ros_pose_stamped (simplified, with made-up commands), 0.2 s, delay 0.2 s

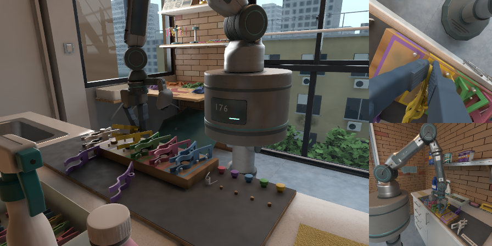R 390 -219 73, 0 2 -100, -27 96 2, 5. Base. Camera 967 415 347, -76 -58 -28, -60 80 -3
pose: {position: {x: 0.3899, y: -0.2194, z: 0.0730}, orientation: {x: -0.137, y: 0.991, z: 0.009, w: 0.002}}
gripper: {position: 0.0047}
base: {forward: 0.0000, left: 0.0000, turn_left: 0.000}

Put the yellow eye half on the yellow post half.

pose: {position: {x: 0.3908, y: -0.2170, z: 0.0667}, orientation: {x: -0.140, y: 0.990, z: 0.010, w: -0.001}}
gripper: {position: 0.0000}
base: {forward: 0.0002, left: 0.0000, turn_left: 0.000}
